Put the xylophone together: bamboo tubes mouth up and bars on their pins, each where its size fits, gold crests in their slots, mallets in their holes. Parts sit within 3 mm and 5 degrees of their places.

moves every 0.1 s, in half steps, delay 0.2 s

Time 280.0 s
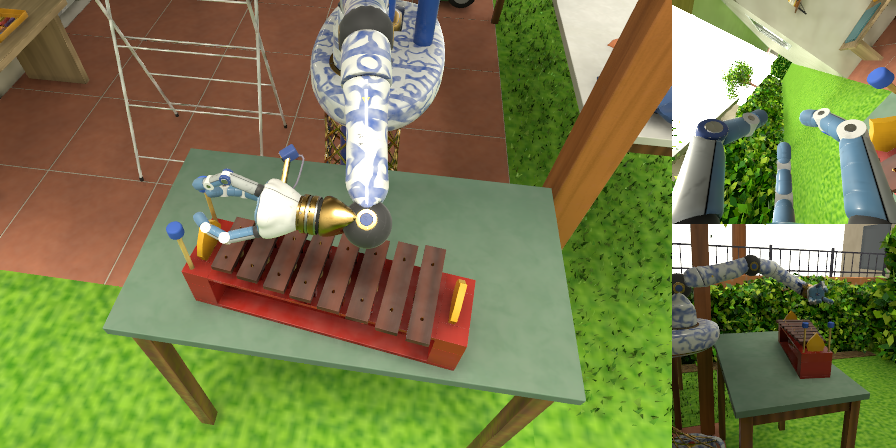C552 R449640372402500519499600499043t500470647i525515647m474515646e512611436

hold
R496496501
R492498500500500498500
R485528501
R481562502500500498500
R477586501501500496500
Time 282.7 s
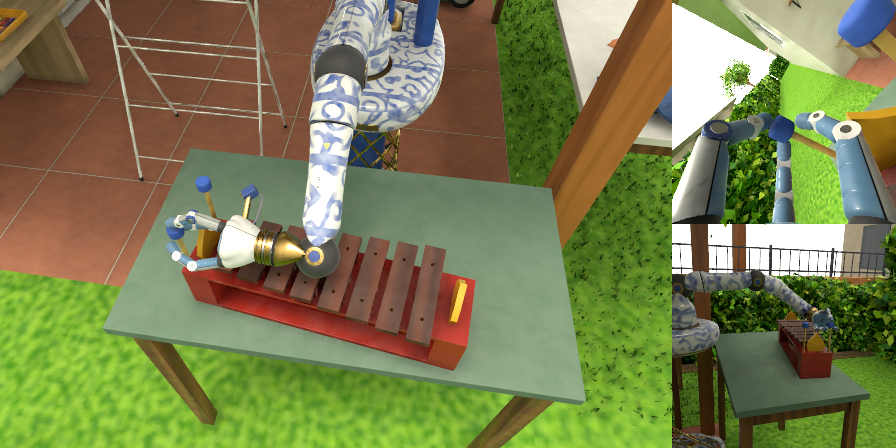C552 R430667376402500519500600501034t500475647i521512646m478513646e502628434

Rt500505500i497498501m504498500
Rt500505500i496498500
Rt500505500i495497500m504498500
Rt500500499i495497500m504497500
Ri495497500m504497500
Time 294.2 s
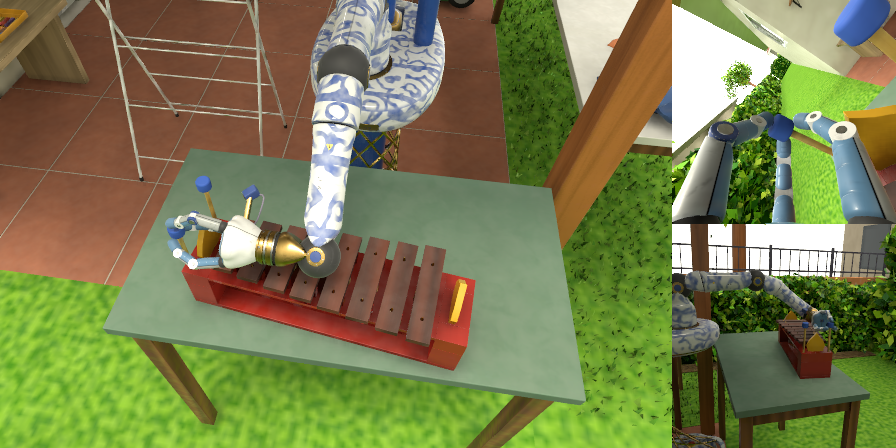C552 R430668376402499519499600500028t500478648i520511647m482510646e503628434

Rm498501500
Ri502501499
Rm498501499
Ri502501499
Ri503502500m498501499
Ri504502501m497502500
Ri504502501m496502501
Rt500496498i499500500m499501501
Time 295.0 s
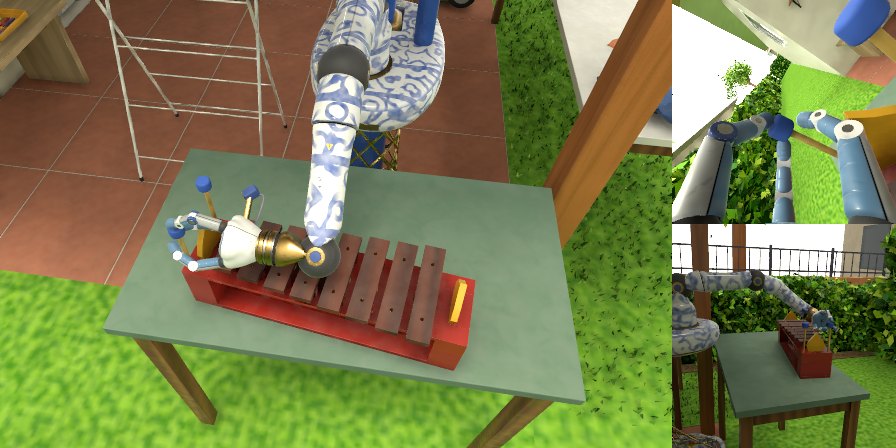C552 R430668376402499519499600500033t500478648i523513646m479512645e503627434

Rt500491498i501501500m497502501
Rt500491498i501501500
Rt500495499
Rt500499500
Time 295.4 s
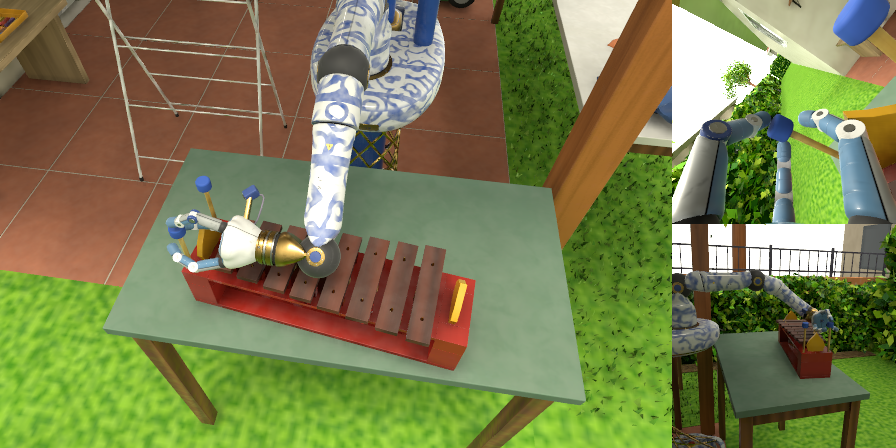C552 R430668376402499519499600500041t500470646i525514646m476514646e503628434

R509500498t500501500
R521498496
R536494493
R549486490e517498497
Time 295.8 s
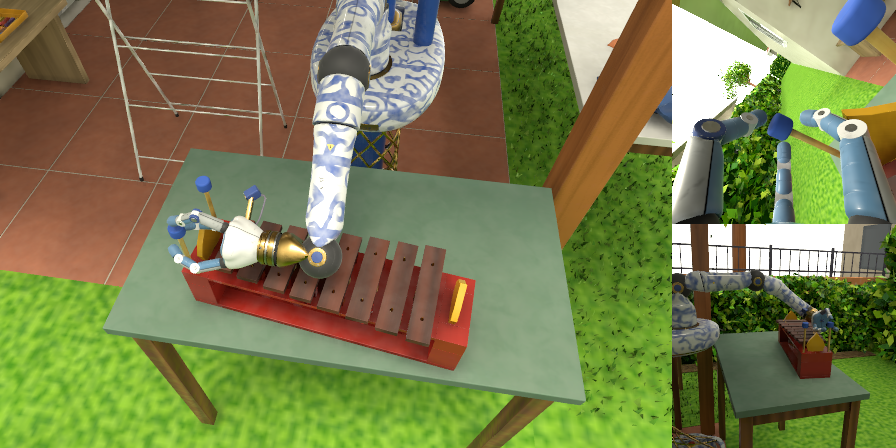C552 R432668376402500519499600500043t500470646i525515647m475515646e504628434

R549460492
R538436494
R532424494
R530422494
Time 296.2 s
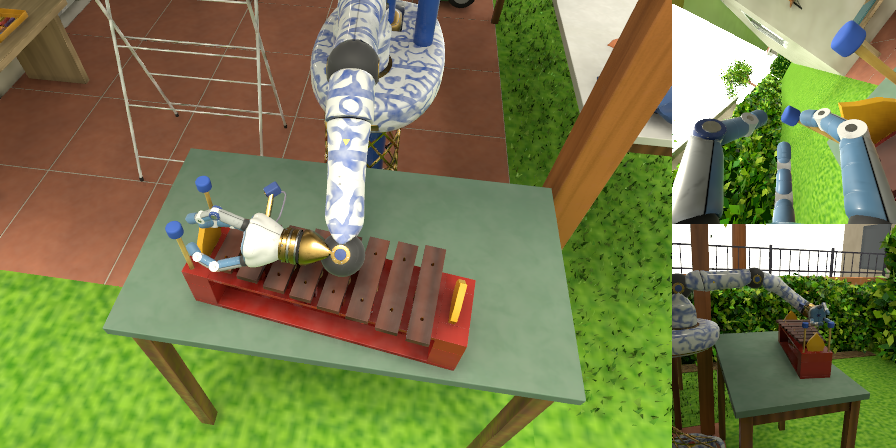C552 R442659374402500519499600499043t500470646i525515647m475515646e508622434

R526426495
R521438496
R515456497
R509474498
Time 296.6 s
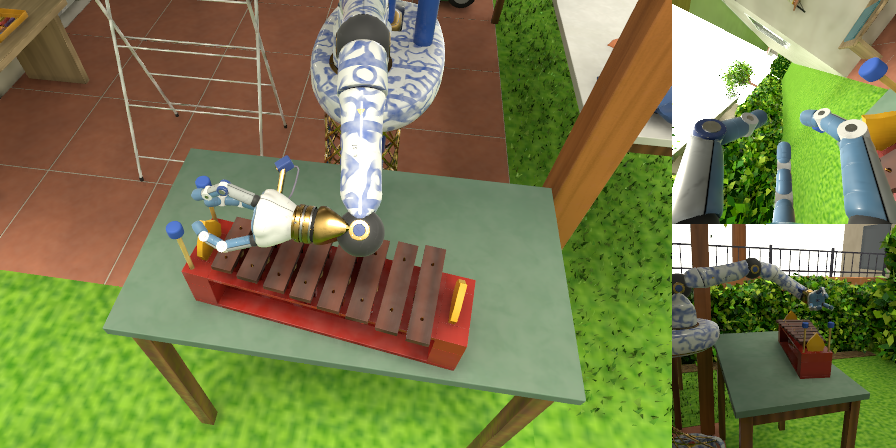C552 R448644373402500519500600500043t500470646i525515647m475515646e512613436

R504488499
hold
hold
hold
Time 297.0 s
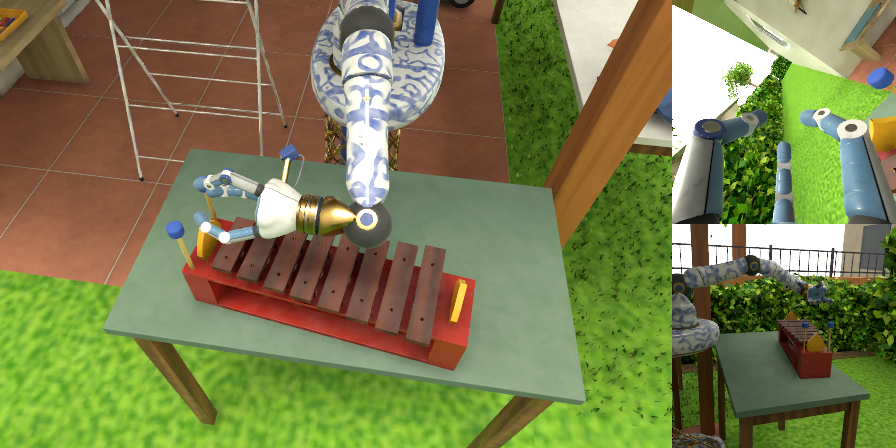C552 R449640372402500519500600500043t500470646i525515647m475515646e512611436

hold
hold
hold
hold
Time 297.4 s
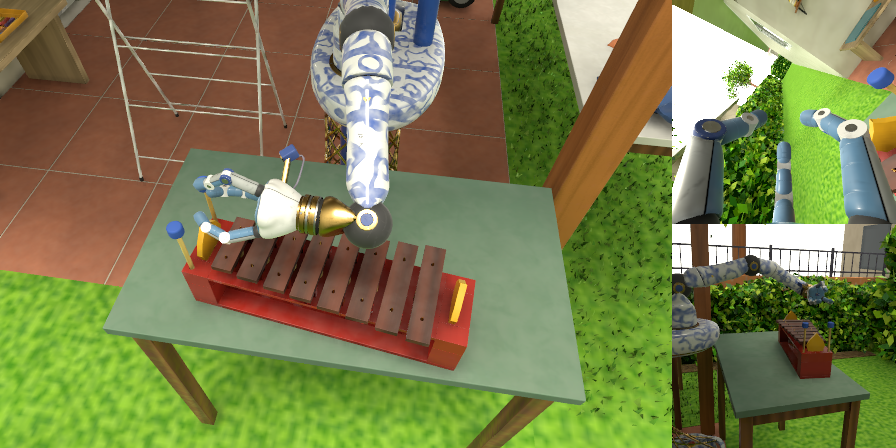C552 R449640372402500519499600500043t500470646i525515647m475515646e512611436

hold
hold
hold
hold
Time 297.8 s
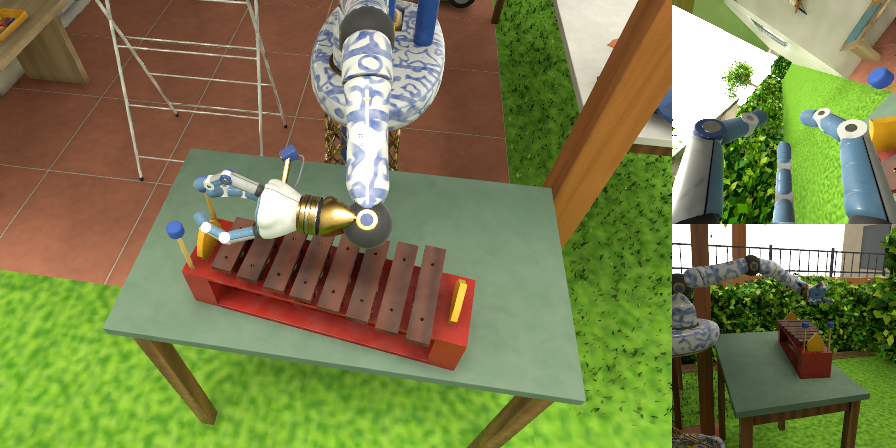C552 R449640372402499519499600500043t500470646i525515647m475515646e512611436

done
